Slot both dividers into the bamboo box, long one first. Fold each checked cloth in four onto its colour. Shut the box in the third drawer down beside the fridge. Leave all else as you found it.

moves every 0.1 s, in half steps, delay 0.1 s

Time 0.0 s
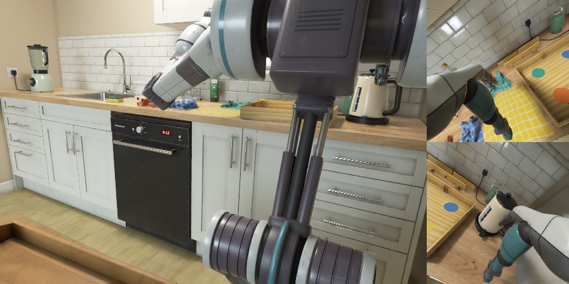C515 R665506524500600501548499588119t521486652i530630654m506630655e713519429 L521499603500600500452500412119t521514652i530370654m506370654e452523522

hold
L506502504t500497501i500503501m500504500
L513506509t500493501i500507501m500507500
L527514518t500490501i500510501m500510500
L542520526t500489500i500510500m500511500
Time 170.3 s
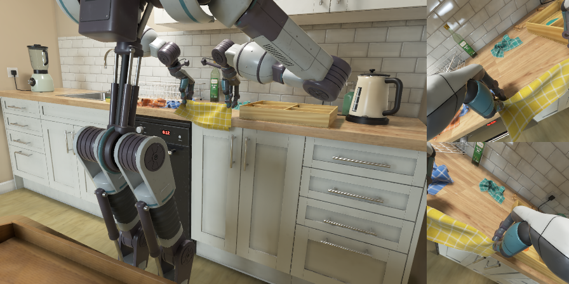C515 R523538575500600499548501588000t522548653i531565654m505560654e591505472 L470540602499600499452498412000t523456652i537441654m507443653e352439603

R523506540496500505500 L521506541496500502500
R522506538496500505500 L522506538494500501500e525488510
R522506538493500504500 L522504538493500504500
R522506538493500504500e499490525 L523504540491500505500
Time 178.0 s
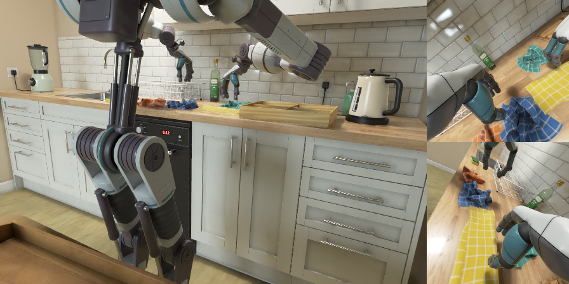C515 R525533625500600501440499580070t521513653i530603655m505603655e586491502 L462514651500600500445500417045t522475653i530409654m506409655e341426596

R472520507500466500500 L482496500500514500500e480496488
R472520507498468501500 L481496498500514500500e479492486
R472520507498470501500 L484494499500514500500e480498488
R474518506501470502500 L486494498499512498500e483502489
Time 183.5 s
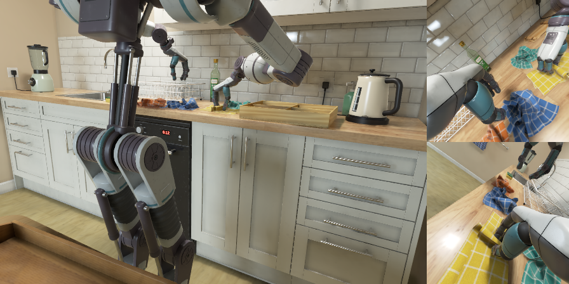C515 R513549628499600501412499548010t521540654i530573655m506568655e575497512 L455512650500600500431500428045t522475653i530409654m506409655e334426591

Rt500507499i500495500m500495500
Rt500507500i500495500m500495500
Rt500502500i500495500m500496500
Ri500494499m500500499
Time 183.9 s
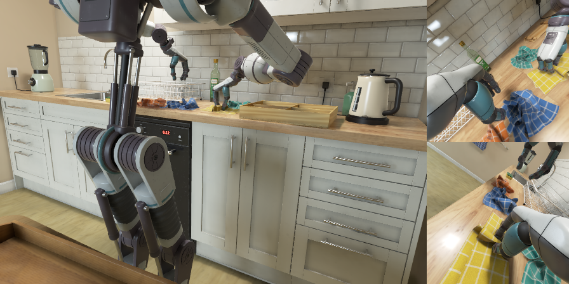C515 R513549628499600501412499548002t521543655i530568655m506564655e575497512 L455512650500600500431500428045t522475653i530409654m506409655e333426591

Ri500493499m500500499
Rt502516496i500492497m500495498
Rt503526491i499487494m500491496
Rt504535487i499482491m501488494
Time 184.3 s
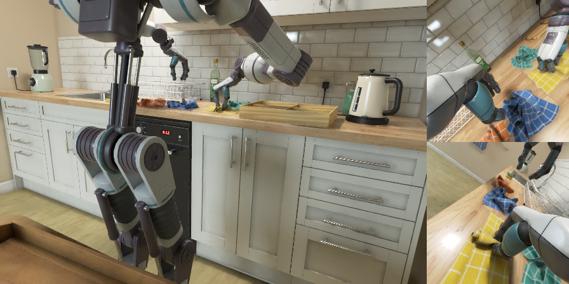C515 R513549628499600501412499548001t521543654i530565655m506564655e575497512 L455512650500600500431500428045t521475653i530409654m506409655e333426591

hold
Rt504533487
Ri496483492
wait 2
Ri495483492
hold
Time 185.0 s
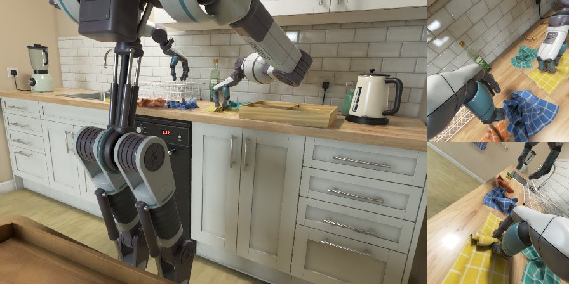C515 R513549628499600501412499548000t522544654i533564655m506565655e575497512 L455512650500600500431500428045t522475653i530409654m506409655e333426591

hold
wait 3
R500506500
R500498500
R503482501
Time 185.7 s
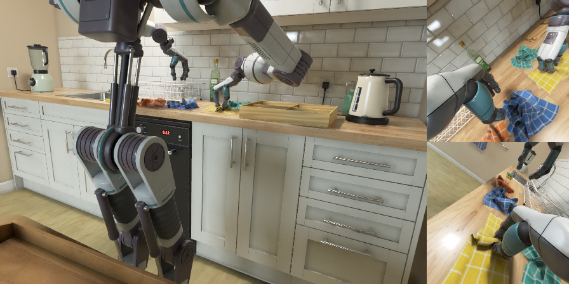C515 R513549628499600501412499548000t520545654i529565655m506565655e575497512 L455512650500600500431500428045t522475653i530409654m506409655e333426591

R503464501
R502454499
R500456496
R501456497
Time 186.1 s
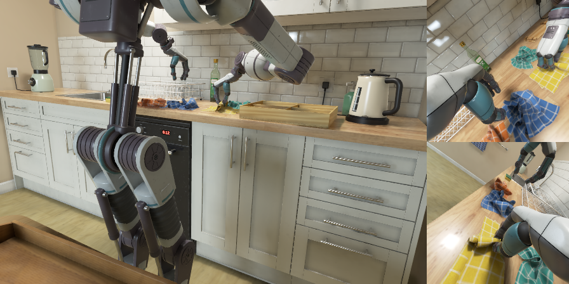C515 R514542628499600501412499548000t520545654i529565655m506565655e576494513 L455512650500600500431501428045t522475653i530409654m506409655e333426591

R503456496
R506456495
R507458492e515476499
R506456490
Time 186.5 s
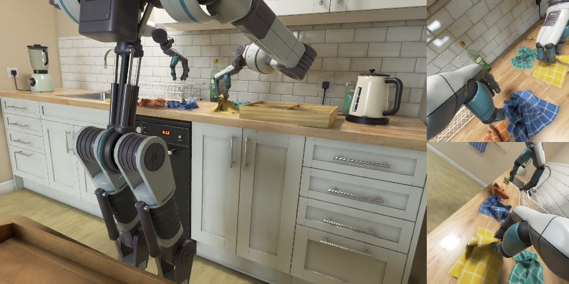C515 R515531627499600501412499548000t520545654i529565655m506565655e580489513 L455512650500600500431500428045t522475653i530409654m506409655e333426591

R507456487
R509458487
R509458487
R511458486
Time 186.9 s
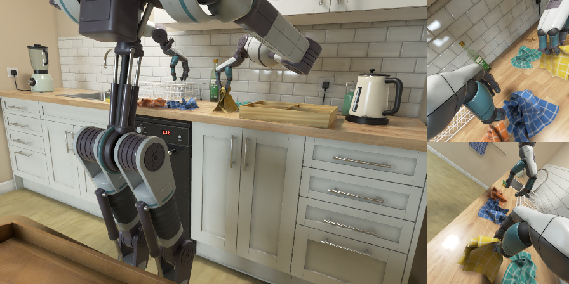C515 R516523624499600501412499548000t520545654i529565655m506565655e582486512 L455512650500600500431500428045t522475653i530409654m506409655e333426591

R511458486
R509458487
R508458485
R510460484
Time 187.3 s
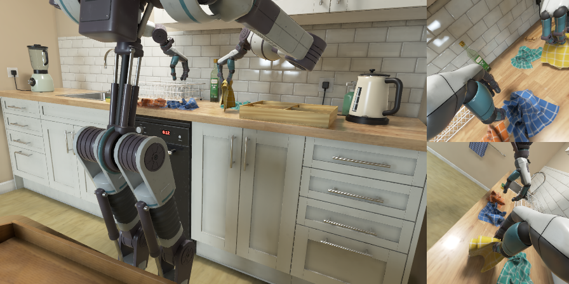C515 R518513621499600501412499548000t520545654i529565655m506565655e585482510 L455512650500600500431500428045t522475653i530409654m506409655e333426591

R510464488e514478493
R507474492
R504484494
R501494497
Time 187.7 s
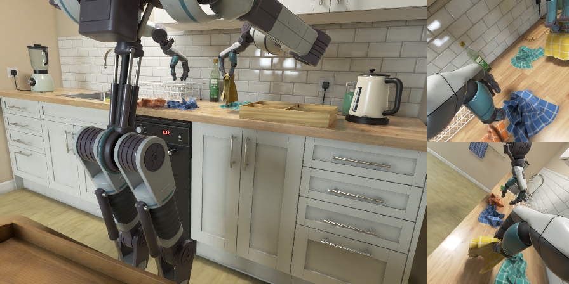C515 R520506618500600501412499548000t520545654i529565655m506565655e588478508 L455512650500600500431500428045t522475653i530409654m506409655e333426591

R500498500
hold
hold
hold
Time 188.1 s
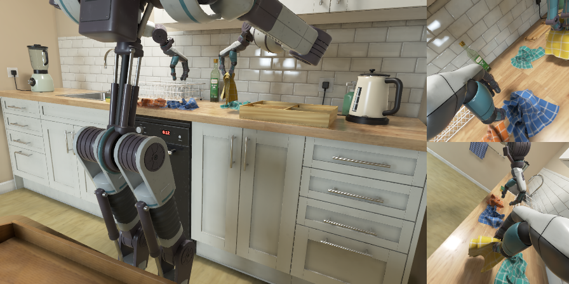C515 R520505618499600501412499548000t520545654i529565655m506565655e588478508 L455512650500600500431500428045t522475653i530409654m506409655e333426591

hold
hold
hold
hold
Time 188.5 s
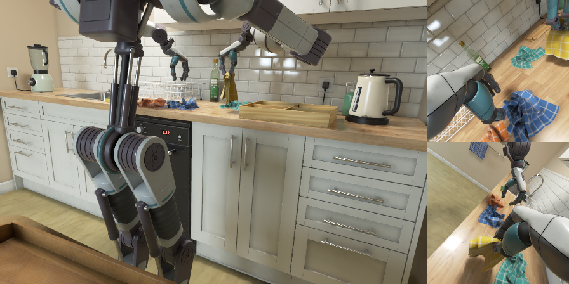C515 R520505618499600501412499548000t520545654i529565655m506565655e588478508 L455512650500600500431500428045t522475653i530409654m506409655e333426591

hold
hold
hold
hold
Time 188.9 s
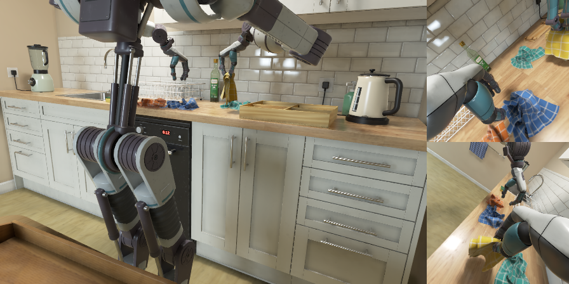C515 R520505618499600501412499548000t520545654i529565655m506565655e588478508 L455512650500600500431500428045t522475653i530409654m506409655e333426591

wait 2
R508498494
R516498487
R530496476 L500500500
R541494466
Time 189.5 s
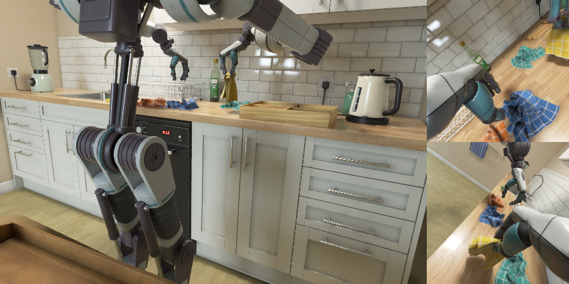C515 R522504617500600501412499548000t520545654i529565655m506565655e589478507 L455512650500600500431500428045t521475653i530409654m506409655e333426591

R549492459
R550494457
R551494456
R550494457e528490450
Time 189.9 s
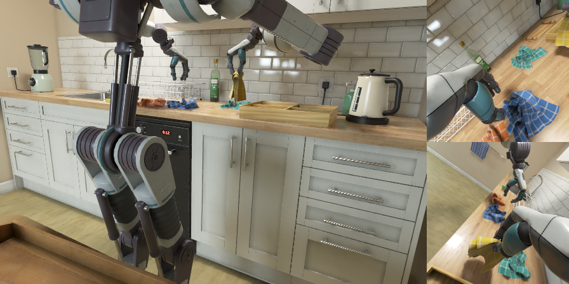C515 R532503608499600501412499548000t520545654i529565655m506565655e595478497 L455512650500600500431500428045t522475653i530409654m506409655e333426591

R551494458
R551494458
R552498460
R552498460
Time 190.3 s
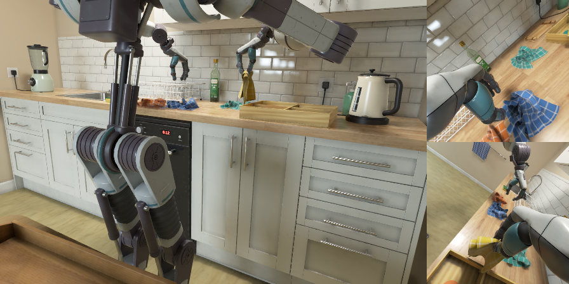C515 R543502599500600501412499548000t520545654i529565655m506565655e600476486 L455512650500600500431500428045t522475653i530409654m506409655e333426591

R551502463
R551506463
R551506463
R552508465e516490456
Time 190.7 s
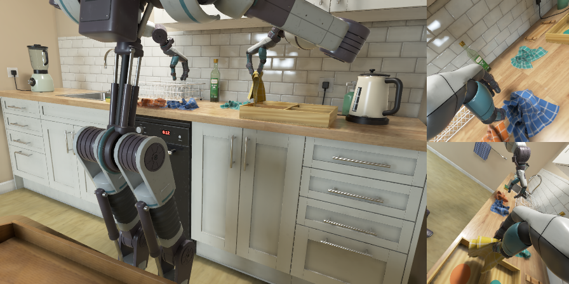C515 R554502591499600501412499548000t520545654i529565655m506565655e604476476 L455512650500600500431500428045t522475653i530409654m506409655e333426591

R548510466
R547512469
R544516471
R539518475
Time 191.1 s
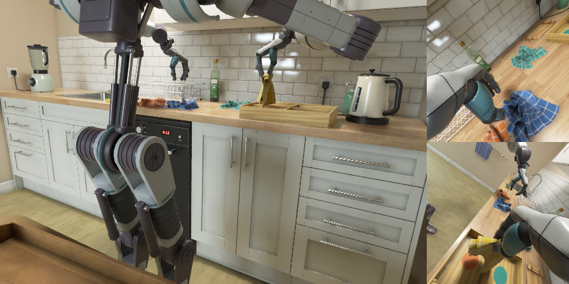C515 R564504583499600501412499548000t520545654i529565655m506565655e607475467 L455512650500600500431500428045t521475653i530409654m506409655e333426591

R530524480
R524530485
R520532487
R519532488
